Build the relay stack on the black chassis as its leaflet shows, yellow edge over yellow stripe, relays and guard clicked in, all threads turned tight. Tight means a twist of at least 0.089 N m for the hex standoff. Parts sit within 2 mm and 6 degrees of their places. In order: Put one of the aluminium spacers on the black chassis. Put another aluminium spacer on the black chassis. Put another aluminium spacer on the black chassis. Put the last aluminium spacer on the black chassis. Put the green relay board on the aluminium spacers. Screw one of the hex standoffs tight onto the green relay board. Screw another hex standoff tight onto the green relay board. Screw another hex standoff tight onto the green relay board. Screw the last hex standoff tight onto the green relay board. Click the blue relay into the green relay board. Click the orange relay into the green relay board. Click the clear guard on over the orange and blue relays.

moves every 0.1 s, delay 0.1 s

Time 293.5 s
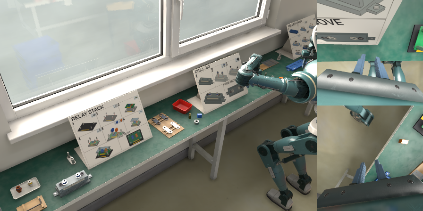C538 R775778721500600500402500517028e848733712 L657785666500600500589500546028e624725599

L471501473499481500500e497504463
L473501477500481500500e499505466
L474501480500482500500e501502472
L475501482499482500500e501503474
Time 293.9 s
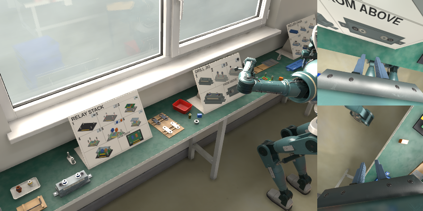C538 R775778721500600500402500517028e848733712 L645786655500600500573499568028e623727584

L476500483499481500500
L476501483500481500500
L476501484500482501500
L476501484500482501500
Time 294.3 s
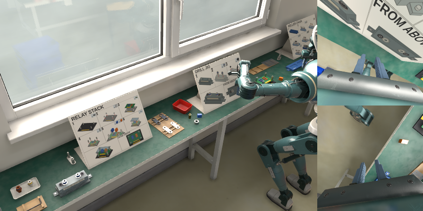C538 R775778721500600500402500517028e848733712 L635786648500600500551500586028e624729574

L475501484500481500500
L473501482500481500500
L472501481500482500500
L468501480500482500500
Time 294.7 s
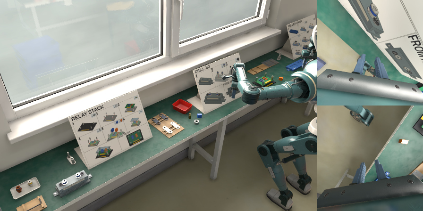C538 R775778721500600500402500517028e848733712 L624787640500600501526499597028e626731566

L464501478499482500500
L459501475499483500500
L455500474500484501500
L453500474500488501500
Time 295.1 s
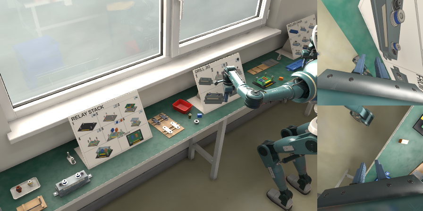C538 R775778721500600500402500517028e848733712 L607787630500600500501500600028e629732559

L453500474500492500500
L452500475500496500500
L452501476
Re500501500 L454503477499500501500e497496508
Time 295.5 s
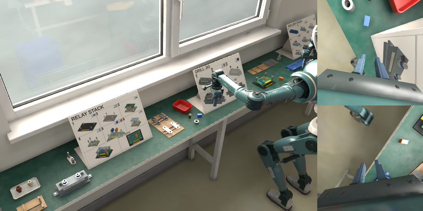C538 R775778721500600500402500517028e848733712 L586787619501600501493500600028e629733558

L458506479499499501500
L469509486
L483513492
L492510498
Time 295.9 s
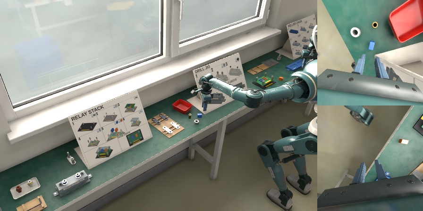C538 R775778721500600500402500517028e848733712 L573791612501600500492500600028e628732562

L498506500
hold
hold
L500500500
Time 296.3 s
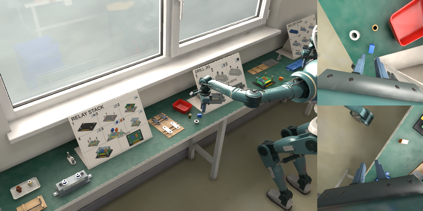C538 R775778721500600500402500517028e848733712 L573793612500600500492500600028e628732563

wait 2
L496505500
L492511500
L490519499
L490523500
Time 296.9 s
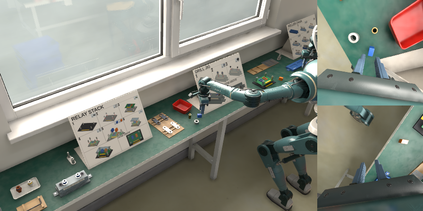C538 R775778721500600500402500517028e848733712 L570797612500600500492500600028e627733565

L494521500
L498515500
L500507499
hold
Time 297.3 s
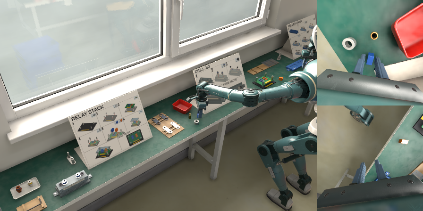C538 R775778721500600500402500517028e848733712 L568804612500600500492500600028e626735567

hold
L500500500500500501479
hold
hold
hold
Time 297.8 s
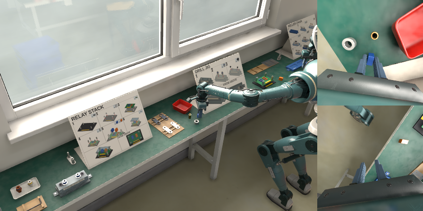C538 R775778721500600500402500517028e848733712 L568804612499600500492500600016e626735567

hold
hold
L500496500
L500490500
L500482501
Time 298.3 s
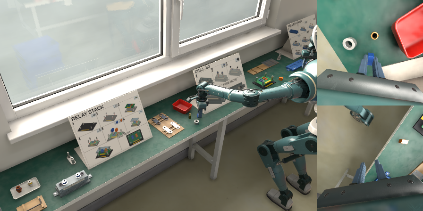C538 R775778721500600500402500517028e848733712 L568802612499600500492500600015e626734566

L501474502
L509465507500498499500
L520462513500496499500
L531471521500494500500
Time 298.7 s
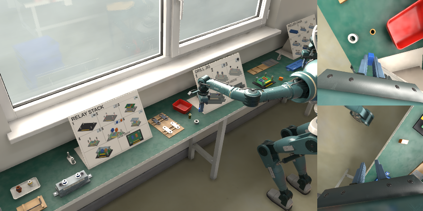C538 R775778721500600500402500517028e848733712 L572788615500600500489500599015e627732564

L540485528500493500500e503495495
L544495531500494499500e501494499
L545498531
L546500531500502499500
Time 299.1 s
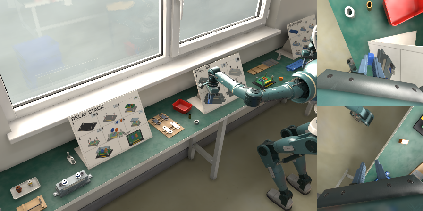C538 R775778721500600500402500517028e848734712 L590784627500600500481500598015e627730563

L546501530500508500500
L545501529500513500500
L544501528501516499500
L540500526501518499500
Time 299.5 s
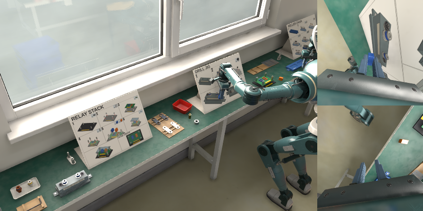C538 R775778721500600500402500517028e848734712 L609784640499600500498500600015e626730567

L536500523500519499500
L533500521500519499500
L532501520500519499500e497493517
Re500499500 L532500519500519500500
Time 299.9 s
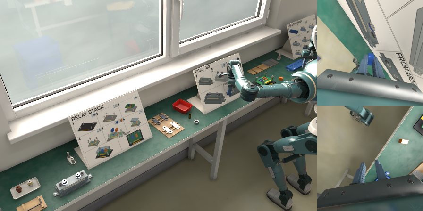C538 R775778721500600500402500517028e848734712 L624784649500600500526500597015e624728575

L531499519500519500500
L531500520500518500500
L532501520500518500500
L532500520500519500500
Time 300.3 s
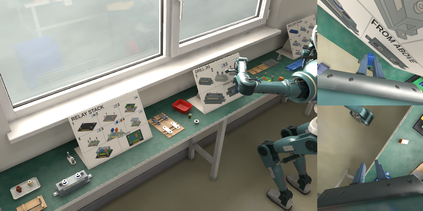C538 R775778721500600500402500517028e848733712 L639784659499600500554501584015e623725585

L532500520500519499500
L534500521500519499500
L537500524500518500500
L540499528501517500500
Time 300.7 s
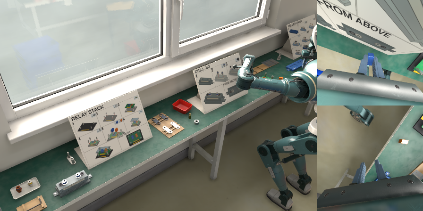C538 R775778721500600500402500517028e848733712 L651784667500600500573501568015e624724599

L542500532501515499500
L543500534500511499500e514495549
L542500536500508500500e519494551
L540498538e522496549
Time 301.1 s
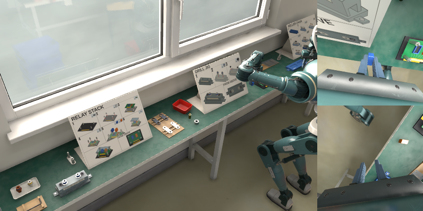C538 R775778721500600500402500517028e848734712 L669784681500600500584500554015e629723619

L539499538501499500500e526498548
L539499539501496500500e529500546
L538500539501495500500e531501542
L537501538501495500500e533500538
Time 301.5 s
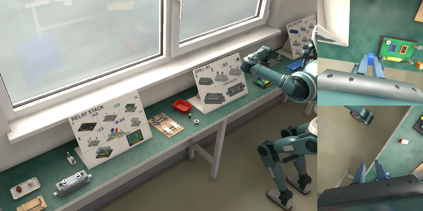C538 R775778721500600500402500517028e848733712 L686784698500600500582500557015e641722639

L533504535501495500500
L524508526
L514511515500498500500
L505509507
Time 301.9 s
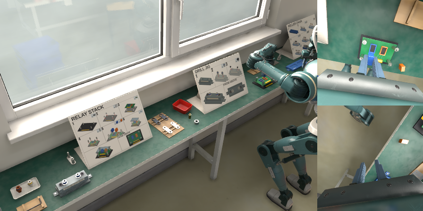C538 R775778721500600500402500517028e848734712 L696787710500600500579501561015e652725650

L501505502
L500503500
hold
hold
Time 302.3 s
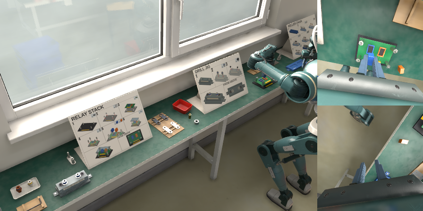C538 R775778721500600500402500517028e848734712 L697788710500600500579501561015e653726651

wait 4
L497504503501500499500
L495509505
L495511504
L496510503
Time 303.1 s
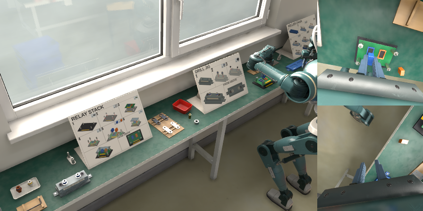C538 R775778721500600500402500517028e848734712 L695791712501600500579499561015e652728651

L498510502
L499510501
L500508500
L500506500
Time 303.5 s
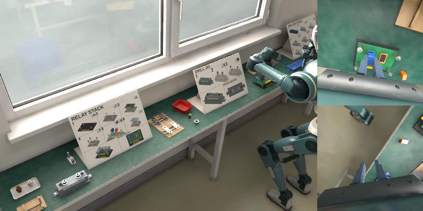C538 R775778721500600500402500517028e848734712 L694795712500600500579499562015e652730651

L501505500
L500505500
L500503500
L500502500
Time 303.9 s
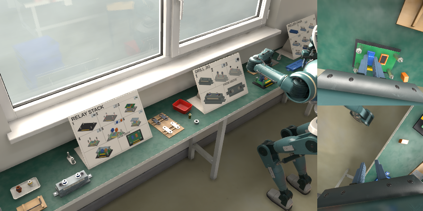C538 R775778721500600500402500517028e848734712 L695797712501600501579499561015e652731651

hold
L500501500
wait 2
L500503500
L500506500
L500508500
L500510500
L500511500
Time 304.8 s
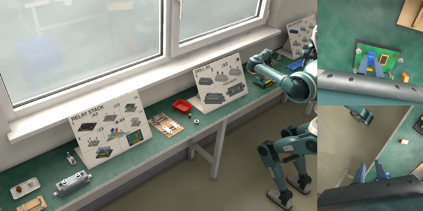C538 R775778721500600500402500517028e848734712 L695797712500600501579499562015e653731651

L500511500
Le501502501
L500510500
L500507500
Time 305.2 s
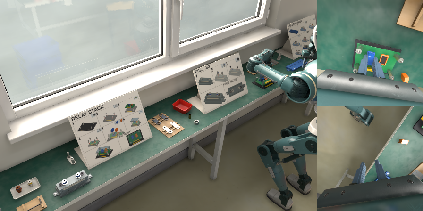C538 R775778721500600500402500517028e848734712 L695798712500600501579499562015e653731652

L500503500
L500502500
L500501500
hold
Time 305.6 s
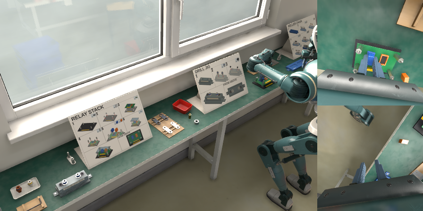C538 R775778721500600500402500517028e848734712 L695798712500600501579499562015e653731651

hold
L500499500
L500498500
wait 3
L500498500500500500510
L500498500500500500509
hold
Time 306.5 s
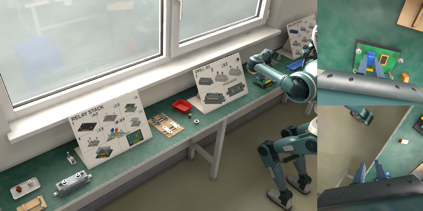C538 R775778721500600500402500517028e848734712 L695797712500600501579499562024e653730651

hold
R497501500500497500500 L500498500
R491502501500492500500 L500495500
R480505502500482500500 L500487500
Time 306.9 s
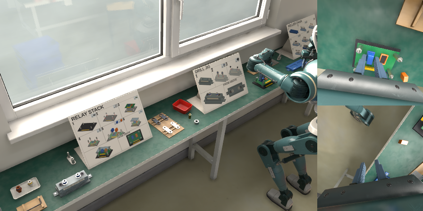C538 R773778721500600500401500512028e847734713 L695796712500600501579499562024e653730651

R467509503500471500500 L500479500
R459510503500463500500e463501530 L494476490500492500500
R455511504501460500500e458501529 L482480471500478500500
R453511504501459500500e455503526 L473486458500467499500e466485465
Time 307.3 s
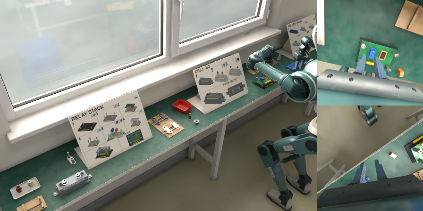C538 R757782722500600500407500463028e831734725 L691787707500600501569499572024e648724647

R453512503500458500500e454506522 L471491453500463499500e465488459
R456514504500460500500e457506517 L471493452499461499500e468489456
R460516503500463501500 L470495451499461500500
R469516502501472501500 L470495451499461500500
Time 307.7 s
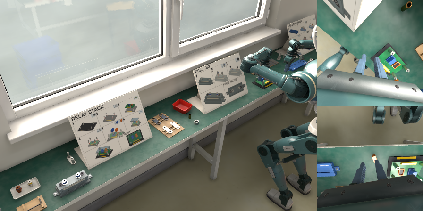C538 R739788724500600499444500417028e812737732 L679784686500600501520499598024e634720628

R482516501501484500500 L470495451499461499500
R493512501500493500500 L470495450499461499500
R498507501 L470494451499462500500e485497442
R500503500 L471494451499462500500e490498440
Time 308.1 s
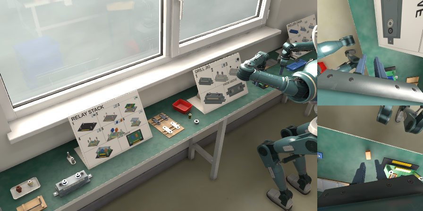C538 R734794724500600499457500410028e808740733 L667781665500600501465499594024e625719604

L470494451499461500500
L470495450499461500500
R500500500 L470495450499461500500
L471495452499462499500
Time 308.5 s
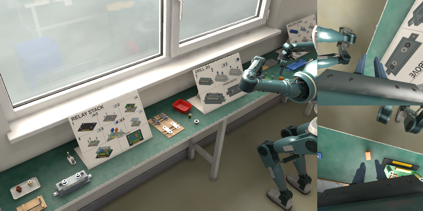C538 R734794724500600500457500410028e808740733 L655779644500600501420499560024e625723576

L472495455499465499500
L477496463499471500500
L485497474499480500500
L492499486499489500500
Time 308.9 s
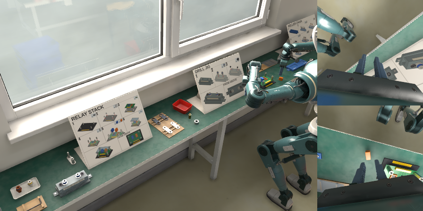C538 R734794724500600500457500410028e808740733 L646777629501600501402500521024e631730556

L496500495499495500500
hold
hold
hold
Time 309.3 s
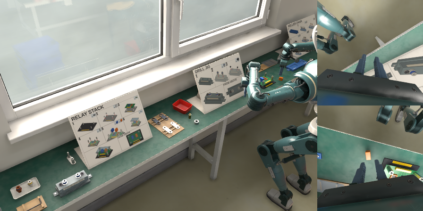C538 R734794724500600500457500410028e808740733 L645777628501600500401501517024e631730555

R502504500501503500500
R505509499501506501500
R508517499500510501500
R509522499500511500500
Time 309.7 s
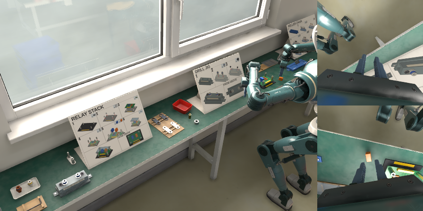C538 R736798724499600500449500414028e810741733 L645777628501600500401501517024e631730555

R506522499500507500500
R503518499500503500500
R501510500
hold
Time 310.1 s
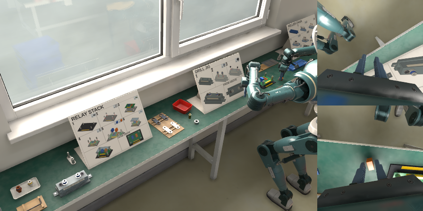C538 R737805723500600500444500417028e811744732 L645777628501600500401501517024e631730555

hold
R500499500500500500479
hold
hold
